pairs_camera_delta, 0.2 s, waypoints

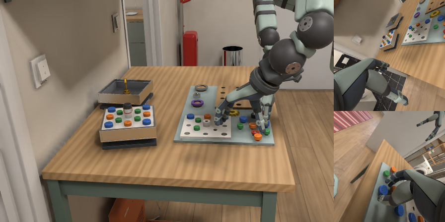R 323 29 1197, 6 91 41, -51 38 -77, 34, tips 13 16 105, 20 63 105, 5 63 105, -9 33 55. L 174 29 853, 5 91 41, 81 20 -55, 81, tips 13 10 103, 18 -89 104, 3 -89 105, -11 -90 102. Base. Camera 563, -5 -91 -40

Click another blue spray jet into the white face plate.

R: position x=+0 y=+6 z=+3 grip=-11 thumb thumb_x=+0 thumb_y=+6 thumb_z=+0 index index_x=+0 index_y=-5 index_z=+0 middle middle_x=+0 middle_y=-5 middle_z=+0 ring ring_x=+0 ring_y=+0 ring_z=+0 | L: position x=+0 y=+0 z=+0 | base forward=+0 left=+0 turn_left=+0.0
